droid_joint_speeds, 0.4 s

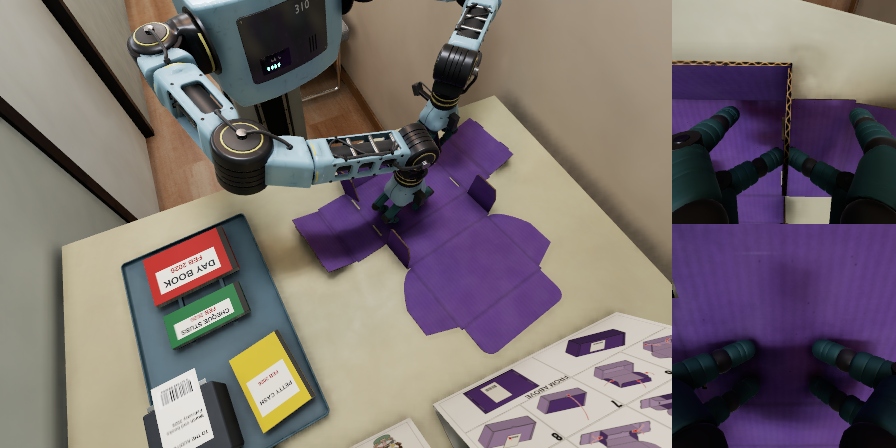R joints 87 5 -102 77 89 -77 -15, 462 41 0, 0 0 -100, 5 100 0, 43, tips 19 -30 114, 19 29 114, -19 30 114, -19 -30 114. L joints 73 62 -80 125 81 -91 -31, 382 208 46, -1 0 -100, 5 100 0, 98, tips 19 66 131, 19 -48 132, -19 -6 121, -19 8 121. Torso joints 641. Base. Camera 716 -313 706, -40 26 -88, 60 80 -3

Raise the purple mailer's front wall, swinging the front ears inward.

[0.00, 0.00, 0.00, 0.00, 0.00, 0.00, 0.00, 0.57, 0.000, -0.003, 0.001, 0.000, 0.002, 0.000, 0.000, 0.003, 0.000, 0.000, -0.003, 0.000, -0.10, -0.11, -0.08, -0.17, -0.15, 0.10, -0.06, 0.10, 0.000, 0.000, 0.000, 0.000, 0.000, 0.000, 0.000, 0.000, 0.000, 0.000, 0.000, 0.000, 0.000, 0.000, 0.000, 0.000]
